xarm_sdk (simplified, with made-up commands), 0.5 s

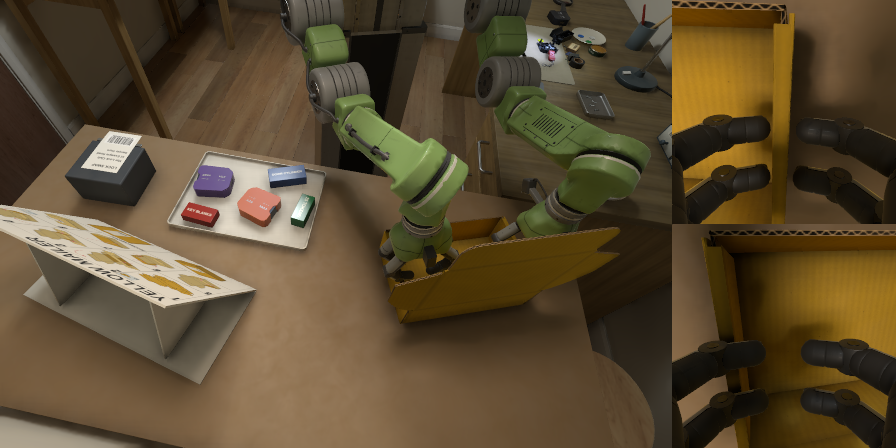R 545 -82 73, 1 19 -98, 4 98 19, 21, tips 19 -18 131, 18 19 130, -18 19 130, -18 -19 130. L 551 130 50, 1 -4 -100, 4 100 -4, 15, tips 19 14 129, 18 -16 130, -18 -17 130, -18 14 129. Base. Camera 802 -322 642, -54 17 -82, 21 98 6
right.set_servo_cartesian([544.6, -82.4, 73.4, 168.9, 0.0, 177.4])
right.set_gripper_position(141)
right.move_thumb(18.7, -18.4, 130.5)
right.move_index(18.4, 18.5, 130.2)
right.move_middle(-18.4, 18.6, 130.3)
right.move_ring(-18.4, -18.5, 130.4)
left.set_servo_cartesian([550.7, 129.6, 50.3, -177.9, 0.4, 178.0])
left.set_gripper_position(101)
left.move_thumb(18.5, 14.5, 128.5)
left.move_index(18.4, -16.5, 130.0)
left.move_middle(-18.4, -16.6, 130.1)
left.move_ring(-18.4, 14.2, 129.2)
base.move(0.0, 0.0, 0.0)

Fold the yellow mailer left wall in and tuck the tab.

right.set_servo_cartesian([543.2, -83.0, 65.4, 168.2, -0.1, 177.4])
right.set_gripper_position(182)
right.move_thumb(17.8, -24.3, 134.5)
right.move_index(18.4, 18.3, 130.3)
right.move_middle(-18.4, 18.2, 130.4)
right.move_ring(-18.4, -20.5, 131.4)
left.set_servo_cartesian([549.6, 96.8, 75.5, -167.9, 0.0, 178.0])
left.set_gripper_position(146)
left.move_thumb(18.5, 18.4, 131.0)
left.move_index(18.4, -19.4, 130.0)
left.move_middle(-18.4, -19.7, 130.1)
left.move_ring(-18.4, 18.0, 129.8)
base.move(-0.2, 0.0, 0.0)
